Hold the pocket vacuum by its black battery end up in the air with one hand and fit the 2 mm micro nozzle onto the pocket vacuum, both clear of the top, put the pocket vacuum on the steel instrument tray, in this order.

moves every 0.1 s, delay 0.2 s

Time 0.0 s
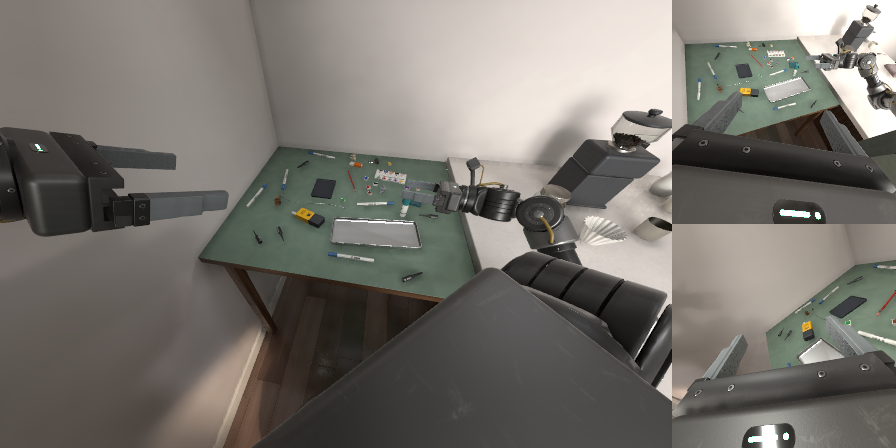C546 R548590378408507538538536585110e625608294 L458537314554550568578502437110e387474222

hold
R497501501500500499500 L501505504499499500500
R492504503500500498500 L503513512496497500500e500505520
R483510507499500495500 L507527526492493500500e502512543
R474516512498500491500 L511543542488490500500e514513563
R467521515498500488500 L512555552485486500500e531511574
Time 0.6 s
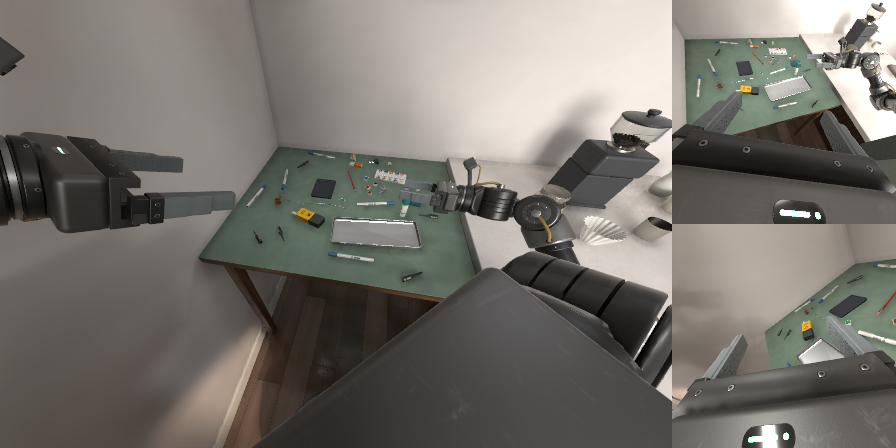C546 R546591379408509538538535585110e625608296 L459540318552552568580500440110e387475226

R464524516498500486500 L513561556484484500500e543513575
R463524515498500486500 L512563555484482500500e547519572
R463523513497500485500 L508561551485482500497e547525565
R464522512497500485500 L504557547487482501500e544529556
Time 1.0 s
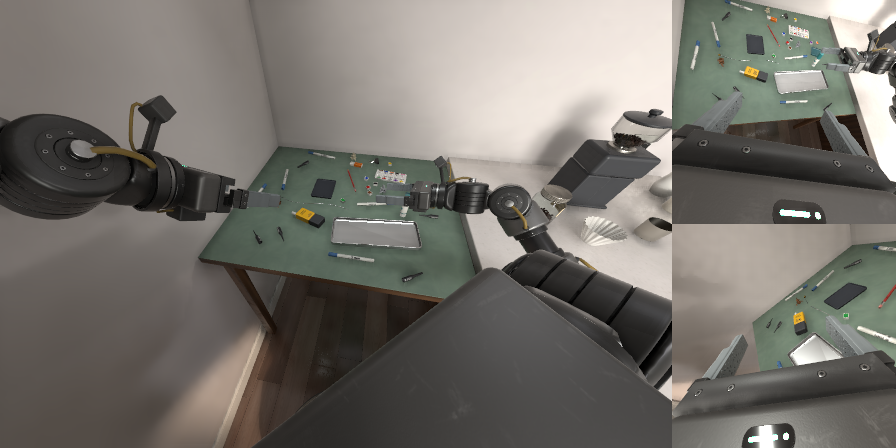C546 R533600384411525537544531584110e623605305 L464562337539566564590489457110e397480252

R466522512498500485489 L501555544488482501482
R468523512498500485500 L499553541489482501500e527545546
R471522511497500485480 L497550537489483502479e516553541
R472521510497499485500 L494547533490483502500e515555536
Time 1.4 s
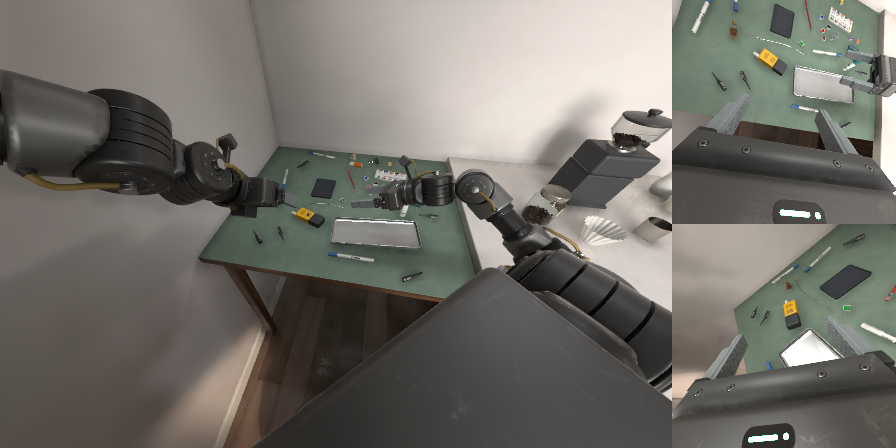C546 R519609390417544536549524584109e618600322 L466585356524578558597484483090e414492276

R472519510497499485491 L491545530491483502478e517553530
R474518508497499485500 L489542526492483502500e521547524
R475518507497498485491 L487540522493483503480e522546520
R478519507497498485500e463489531 L484537519494484503500e521542516
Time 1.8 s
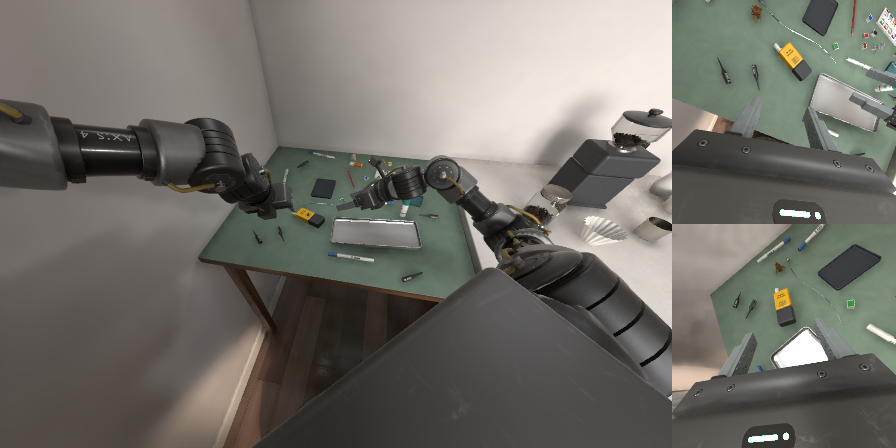C546 R507617394428561533553517583081e606597337 L464604370509586551599485508054e421513291

R479518506496498485500e464483530 L481535516494485503500e519543513
R480517506496499485500e465481528 L477532512495485503500e518539510
R481516505496498485500e463481526 L475530508495486503500e517535507
R483516504496498485500e462481523 L473528505496486503500e514533505
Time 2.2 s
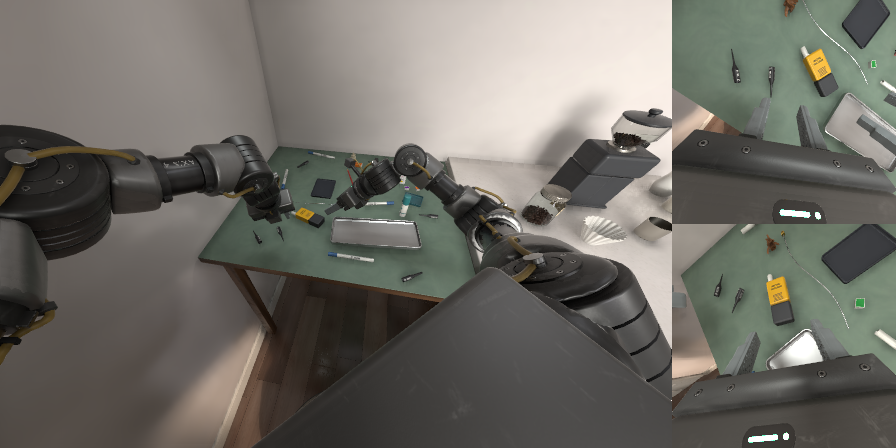C546 R498625397441576528553511584072e591594350 L458619377496590543595490530039e429531298

R485515503496498485500e461479521 L471525502496487504500e511531503
R487514502497498485500e463480518 L470523498497488504500
R489512502497498486500e465479516 L470519495497490503500
R492509501497499489500e471482512 L475514495498492502500
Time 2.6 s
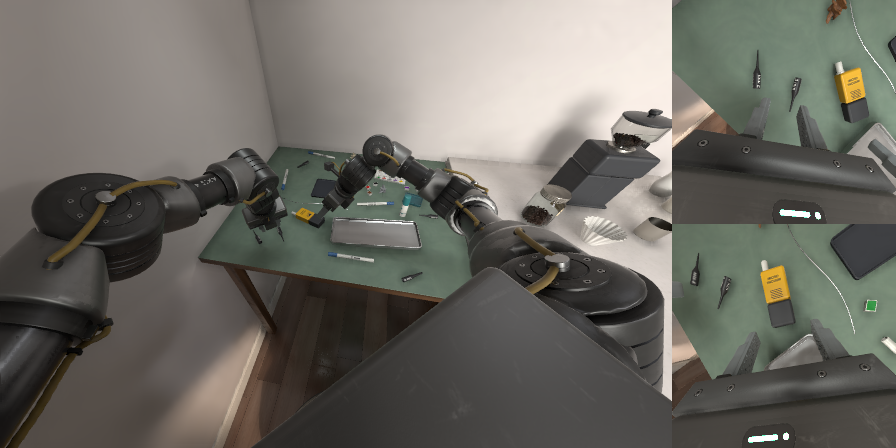C546 R492632399457588522552504585072e576586359 L447631379485592535588496547039e435545300

R495506501498499492500e481488507 L482508495499494502500
R498503500499499496500e490495503 L491504497
L497501498
hold
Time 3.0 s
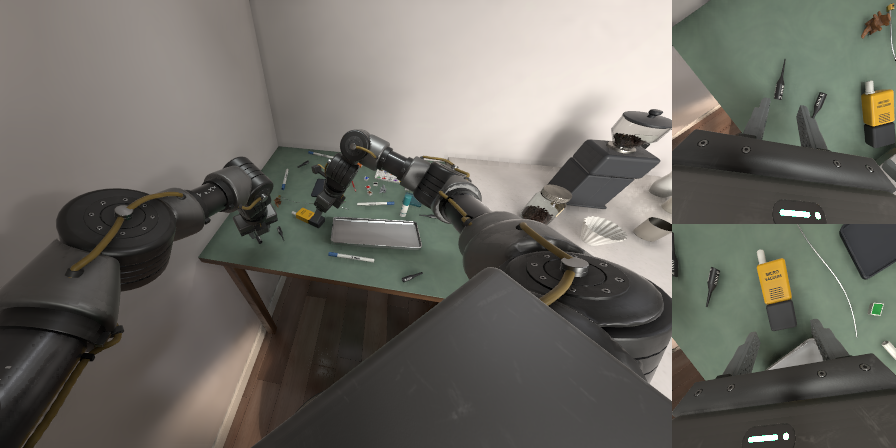C546 R489635399470594518551500586072e565579364 L438636377479593531583500556039e436550300

L500499500
hold
hold
R499500500500500500490 L500500500500500500488
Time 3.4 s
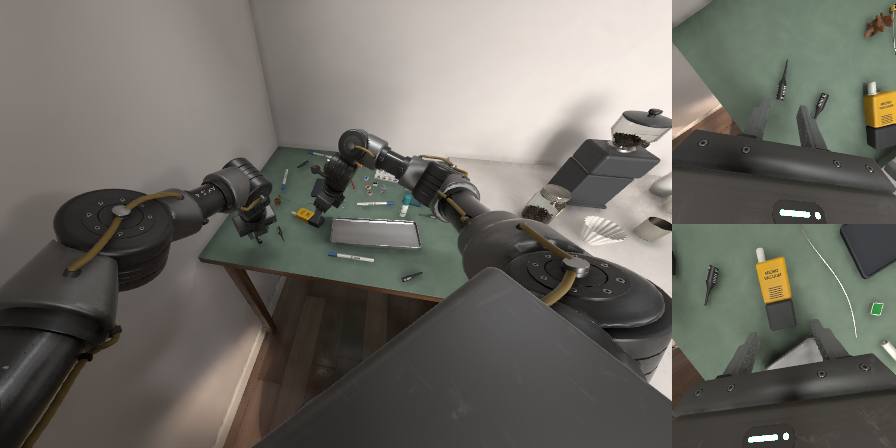C546 R489635399470594518551500586072e563579364 L438636377479593531583500556039e434550300

R498500500 L499499500
R497500500e498494502 L497500501500499500500
R495505501500501500500e498492503 L495504504
R493510502e496493503 L495509507501500500500e507524499
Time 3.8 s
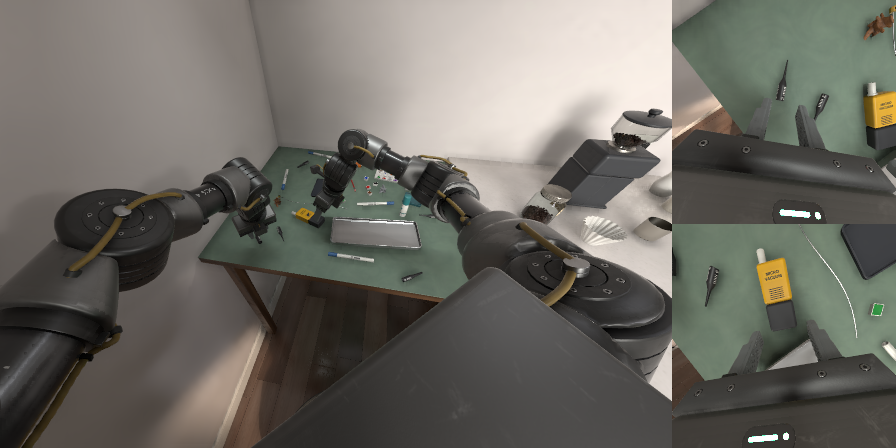C546 R488635399470594518551500586062e563579365 L437636377479593531583500556028e434550300

R493512502e496497501 L499508511503501499500e505533499
R495511502e497499501 L496510506501500500500e505532497
R496509502e498499501 L493513499499499501500e504524497
R497509502e497500500 L495514497498499500500e501518498
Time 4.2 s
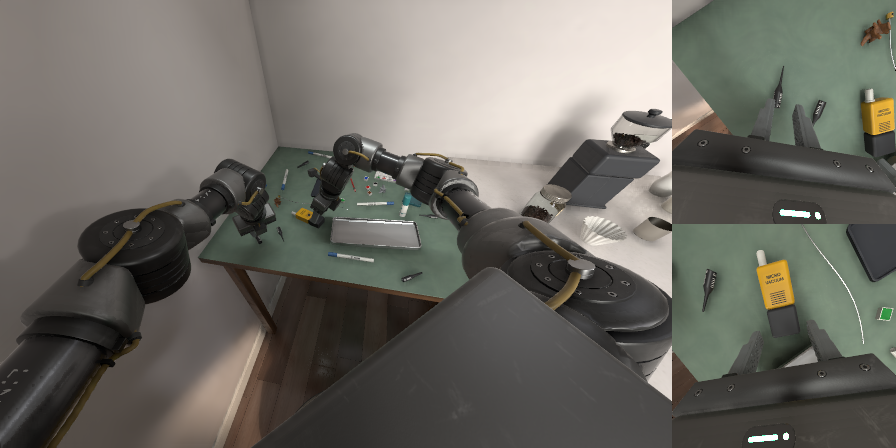C546 R486639400470594518552500586062e562577365 L436638380480592533583498556027e437558300

R497509501e497499500 L496510501e499513498
R497510501e497500500 L497510502e499511498
R497510502e497500500 L497510504e499511498
R497512502 L498512505e499512497
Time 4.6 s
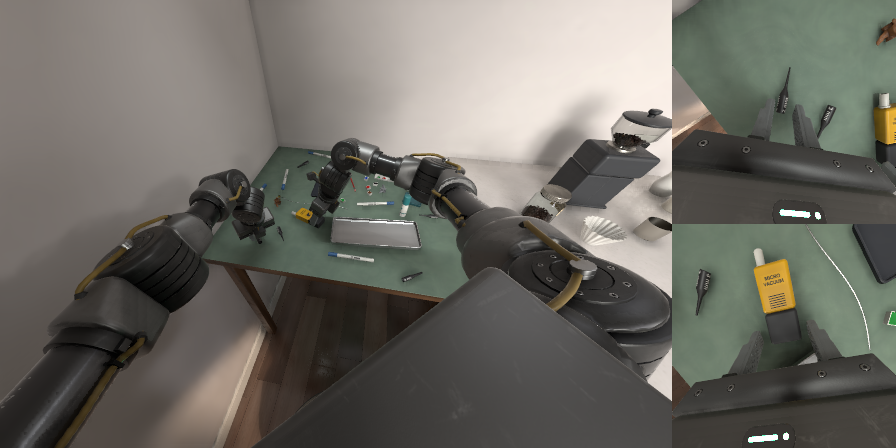C546 R485643401470594518552500586062e561576366 L434643380479593531582499557027e438565299

R496513503 L497513505500500501500e499513497
R497510501 L498510503e497512497
Le497508498
hold
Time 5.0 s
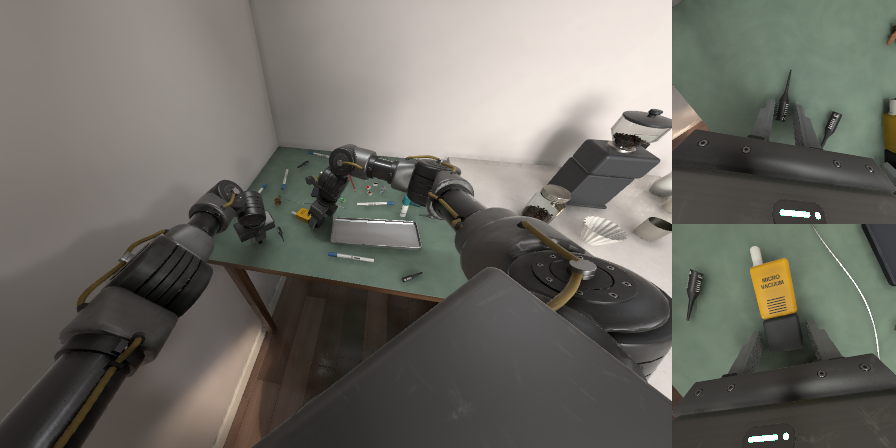C546 R483648402470594518552500586062e559577365 L433648381479593530582500557027e438570298

R500499500
L500499500
R499500500500500500460 L500500500500500500474
R499500500500500500460
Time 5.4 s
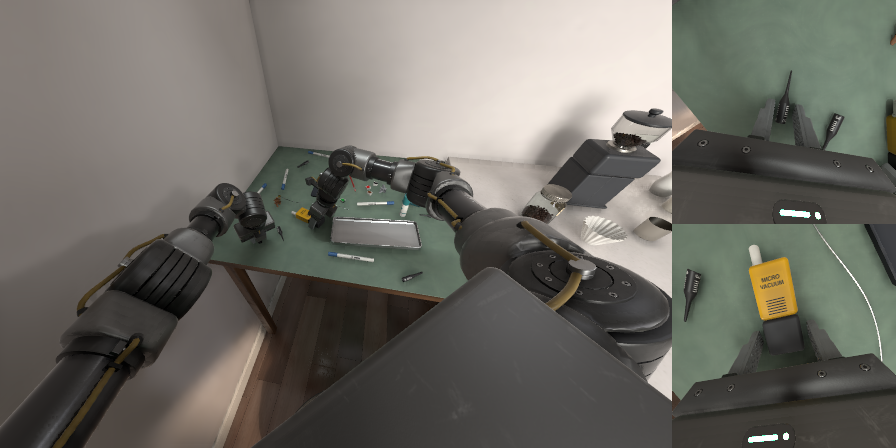C546 R483648402470594518552500586062e559578365 L433649381478593531582500557027e437572298

R500500500500500500460 L500500500e497503499
R500500500500500500460 Le495505498
R500500500500500500490
R500500499500500500490
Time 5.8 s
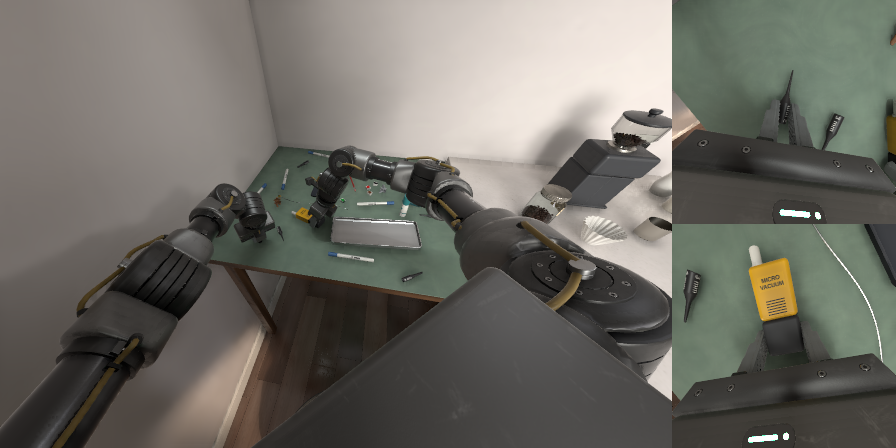C546 R483648402470594518552500586045e559578365 L433649381478593531582500557014e437572297

R500500499500500500490
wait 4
R500494500 L500494500
R500487500 L500487499e491500499
R500473499 L501474499e486498499
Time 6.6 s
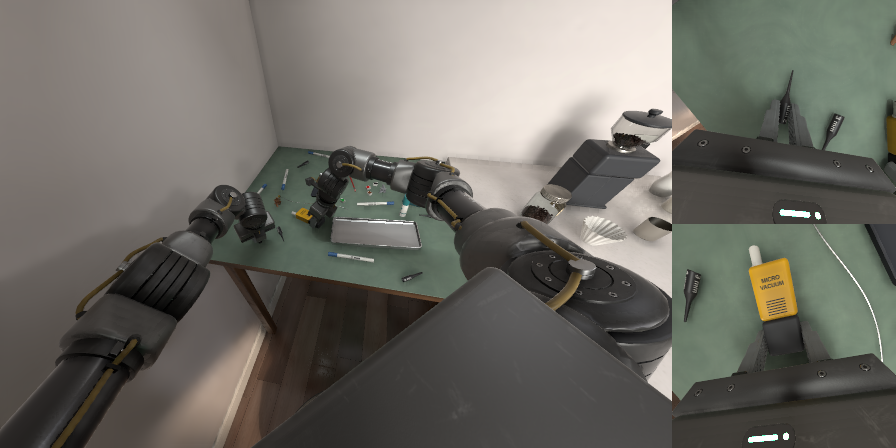C546 R483649402470594518552500586045e559578365 L433649381478593531582500557014e436573297

R500462496e504473507 L502464498501499499500e486491501
R498454489498502501500e504461509 L504455501502498497500e489484503
R495452480496505502500e504456508 L507452503504498494500e490481503
R489456469494507503500e501458506 L511456507506496490500e489485502
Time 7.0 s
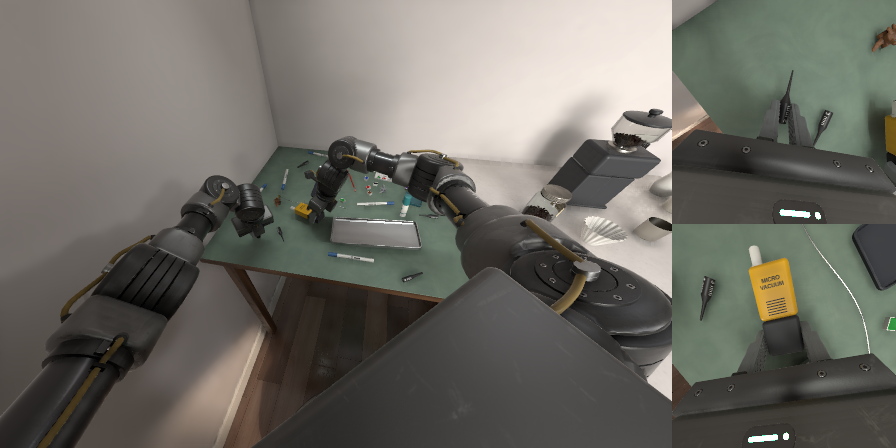C546 R483640401470594518552500586045e560572367 L434640381478592531582500558014e431572297

R484460460493509504500e499461504 L514460511509495488500
R481466454491511505500e496462503 L515466514509494486500
R481470452490511505500e493464502 L515469515510494485500e497496500
R483474455491510504500e491473501 L515473514509495486500e493497500
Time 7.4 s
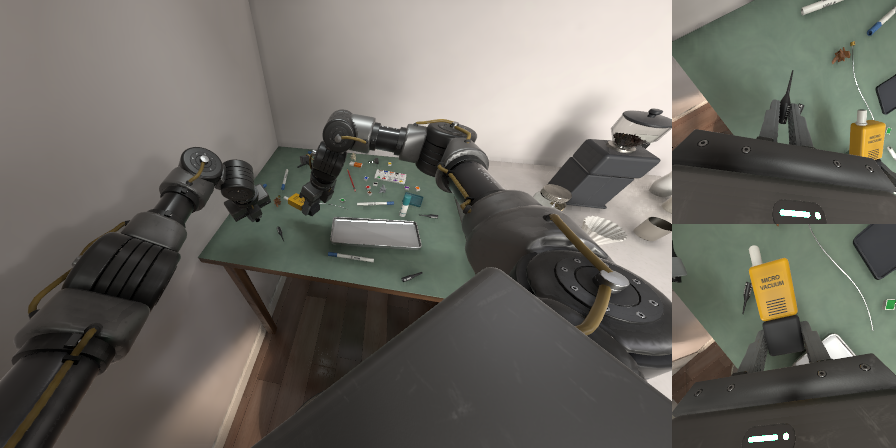C546 R479622391468593515559508580045e560556369 L437623384487592538578485561014e427567297

R484476460492509503500e490478500 L513475512508495487500e494498499
R487483470493507503500e490483499 L510482509506497490500
R491489481496504502500e494486499 L506489505503498494500
R496495491498502501500 L502495503502499497500
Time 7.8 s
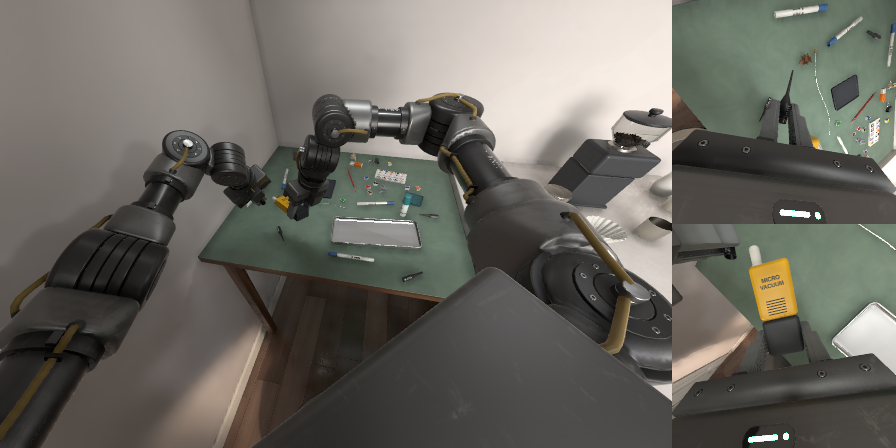C546 R472611373464593509569520569045e557544370 L443610390501588548568464564014e425564297

R499497497
hold
hold
L500500499
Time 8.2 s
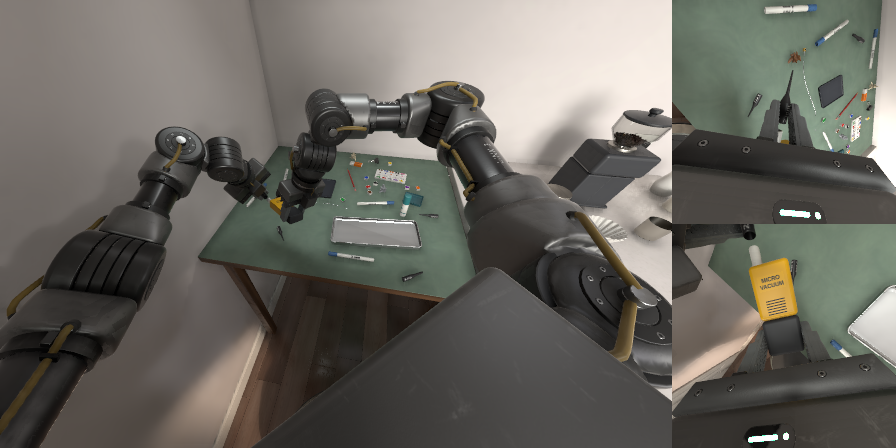C546 R470608368463593507572524566045e556540370 L445607391506586551564458564014e424564297

hold
L501500499500501500500
L504499499502506502500
L507499499504512503500
L508499498506516504500
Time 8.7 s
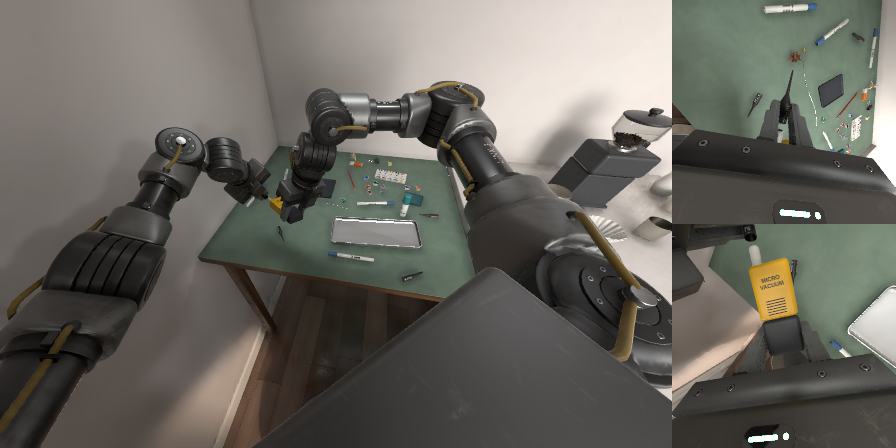C546 R470608368463593507572524566045e556540370 L445607391506585552565458563014e424565297

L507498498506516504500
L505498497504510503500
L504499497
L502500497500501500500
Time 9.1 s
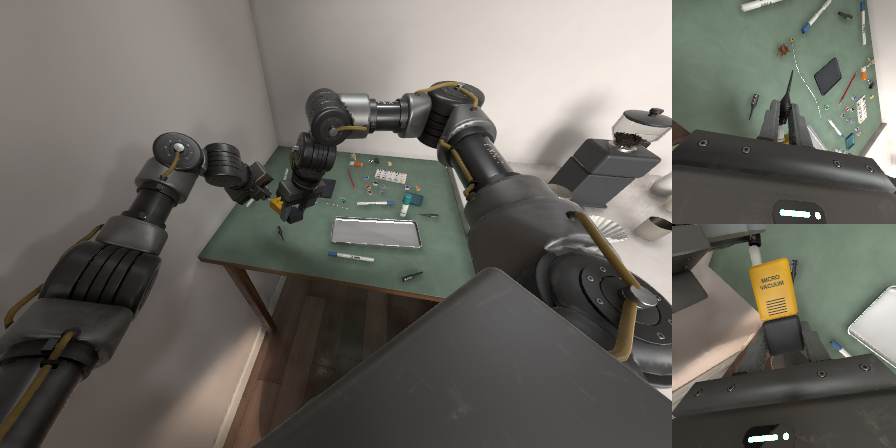C546 R470608368463593507572524566045e556540370 L448607391512582556579458545014e421568296

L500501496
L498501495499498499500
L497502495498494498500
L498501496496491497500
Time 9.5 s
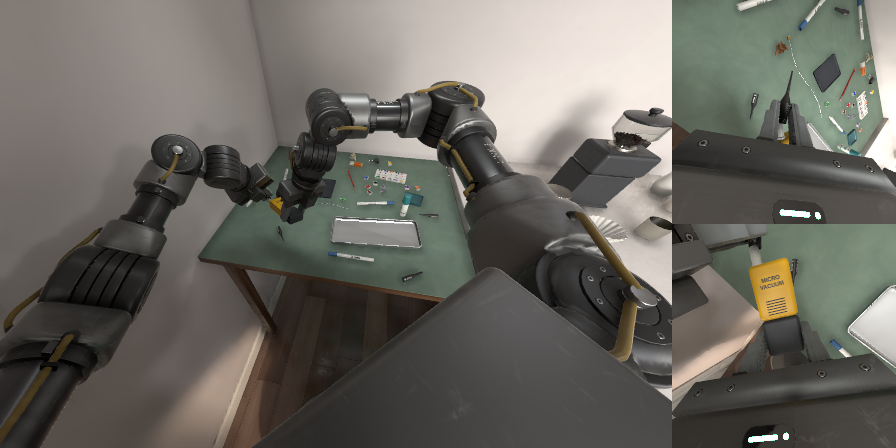C546 R470608368463593506571524566045e556540370 L448607390512582557580458543014e419570295

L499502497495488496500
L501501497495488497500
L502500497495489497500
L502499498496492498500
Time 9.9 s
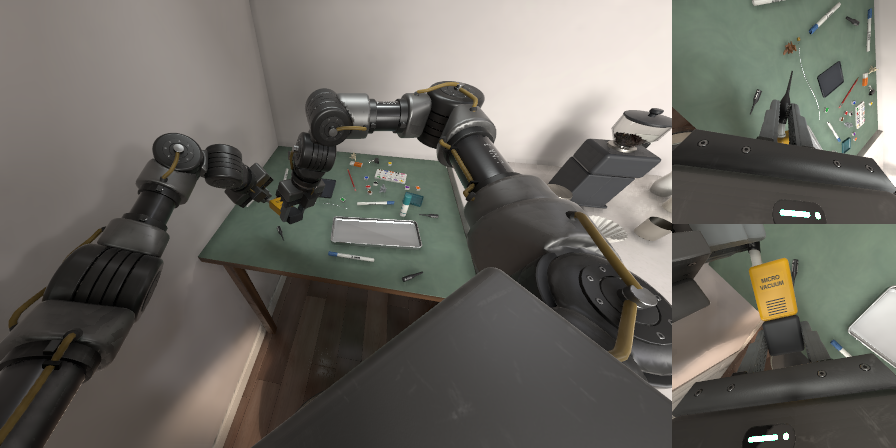C546 R470608368463593506571524566045e556540370 L448608388509584554571457556014e421569295

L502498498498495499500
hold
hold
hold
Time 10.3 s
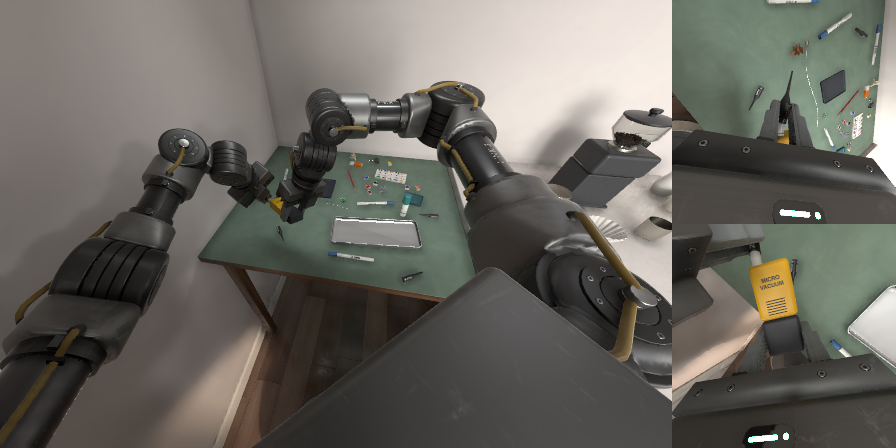C546 R470607368463593507571524566045e556540370 L448608388505586551564458564014e424567297

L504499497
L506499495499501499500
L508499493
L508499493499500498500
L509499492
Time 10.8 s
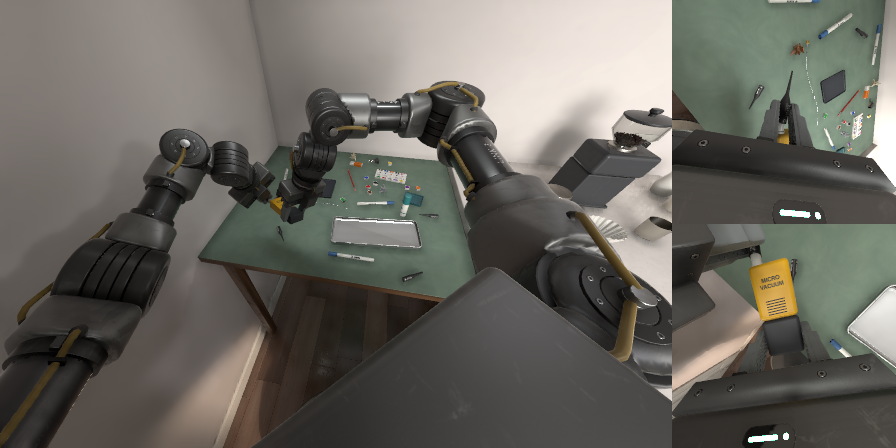C546 R471608368463593506571524566045e556540370 L449608387505586551564458565014e424568297

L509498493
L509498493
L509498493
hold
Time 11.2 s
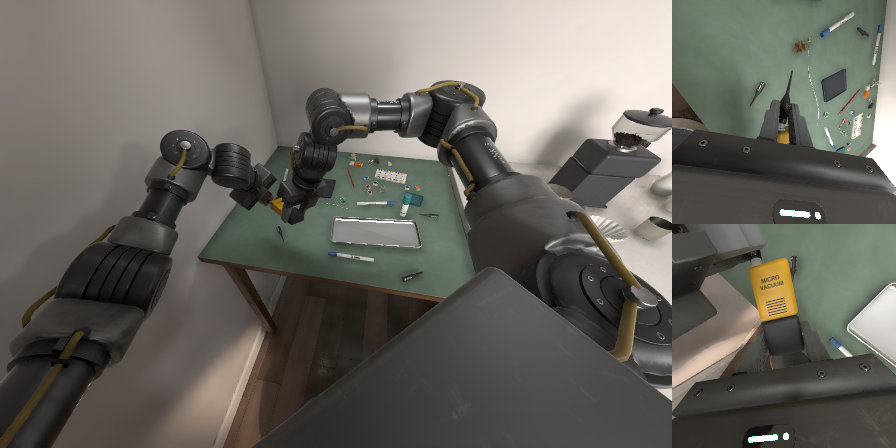C546 R471608367464593505571524566045e556540370 L450608385504586551563458566014e424569296

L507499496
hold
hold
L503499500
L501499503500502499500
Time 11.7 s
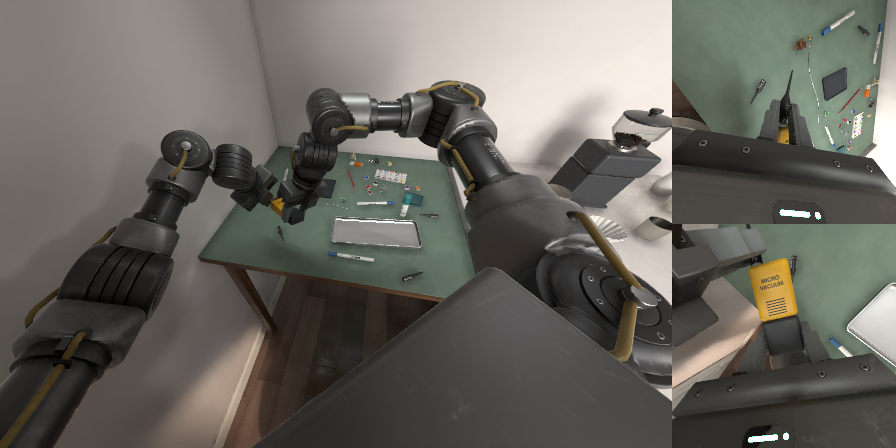C546 R471608367464593505571524566045e556540370 L451608384505586551563458566014e424570296

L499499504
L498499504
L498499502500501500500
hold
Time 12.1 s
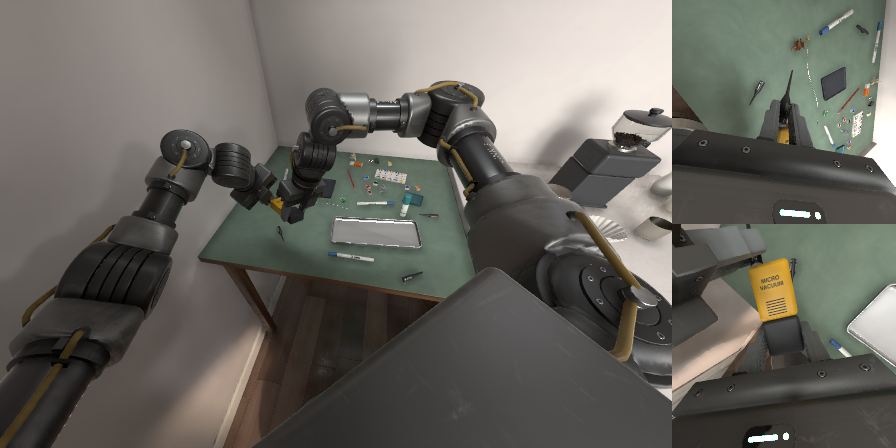C546 R470608368464593506572524565045e556540370 L450608386506586551563457565014e424569296

L499500500
hold
hold
L499500501500500500524
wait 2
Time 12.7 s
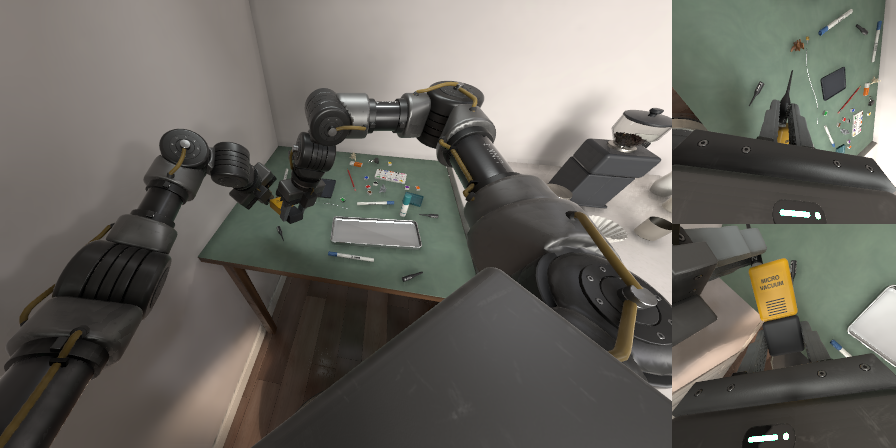C546 R470608369463593507572524565045e555540370 L450607386506586551564458564014e424569296

hold
hold
hold
L500498498
L499495497
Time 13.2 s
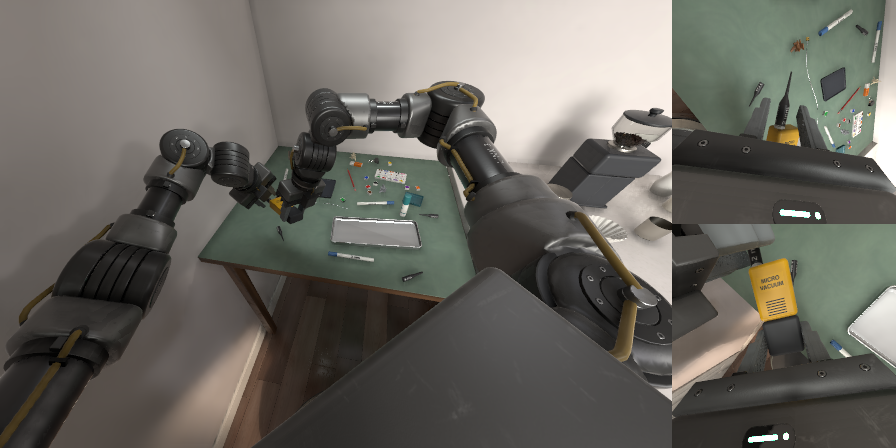C546 R470608368463593507572524566045e556540370 L450608386506586551564458564038e424568296

L498489495
L496481491
L495477491501500500500e488482500
L493483490e475470498
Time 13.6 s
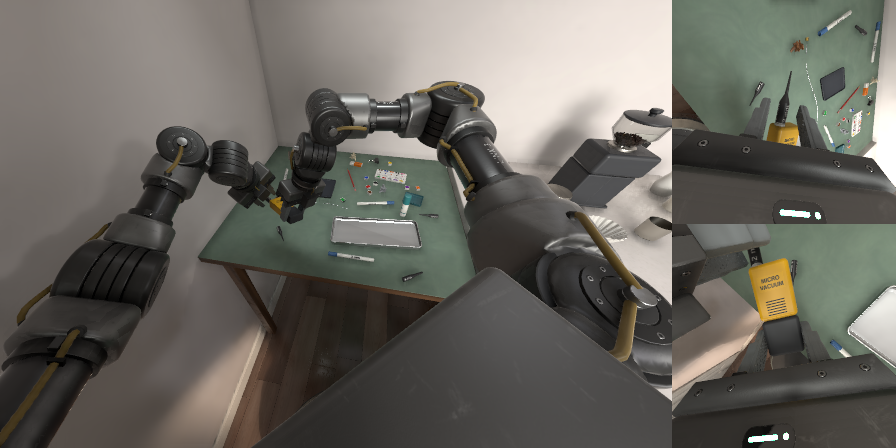C546 R470608368463593507572524566045e556540370 L450606385506586551564457564038e424568296

L491492488499500500500e475473497
L490495487e479482496
R500500500 L491493489e483485496
R506501501501498500500 L485492485e474483492
